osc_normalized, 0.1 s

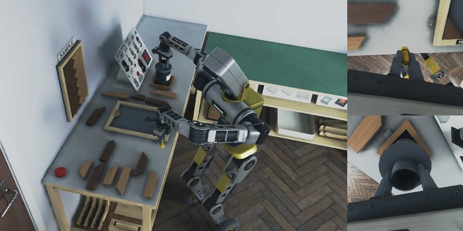R -17 -727 157, 0 0 -100, 30 -95 0, 51. L 342 -152 122, 0 0 -100, -87 -50 0, 15. Base. Camera 1041 905 1506, -43 -59 -68, -84 53 6

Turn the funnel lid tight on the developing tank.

[-0.005, 0.000, -0.002, 0.003, 0.000, -0.305, 0.17, 0.000, 0.000, 0.000, 0.000, 0.000, 0.000, 0.84, 0.000, 0.000, 0.000]
